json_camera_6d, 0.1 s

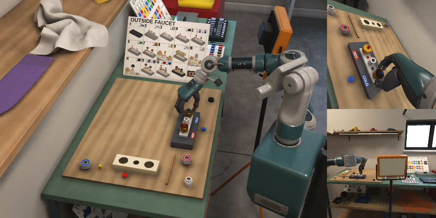R 106 6 1750, 2 79 61, -91 27 -32, 38, tips 15 20 124, 24 73 126, 6 73 125, -10 41 65, -22 39 57. Base. Camera 1152, 0 -80 -60
{"arm": {"position": [0.106, 0.006, 1.750], "rotation": [0.415, 0.546, -0.728, -0.910, 0.265, -0.320], "gripper": 0.038, "thumb": [0.015, 0.020, 0.124], "index": [0.024, 0.073, 0.126], "middle": [0.006, 0.073, 0.125], "ring": [-0.010, 0.041, 0.065], "little": [-0.022, 0.039, 0.057]}, "base": [0.000, 0.000, 0.000]}

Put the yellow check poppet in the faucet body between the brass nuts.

{"arm": {"position": [0.106, -0.010, 1.737], "rotation": [0.415, 0.546, -0.727, -0.909, 0.265, -0.320], "gripper": 0.038, "thumb": [0.015, 0.020, 0.124], "index": [0.024, 0.074, 0.126], "middle": [0.007, 0.074, 0.126], "ring": [-0.010, 0.041, 0.065], "little": [-0.021, 0.039, 0.059]}, "base": [0.000, 0.000, 0.000]}
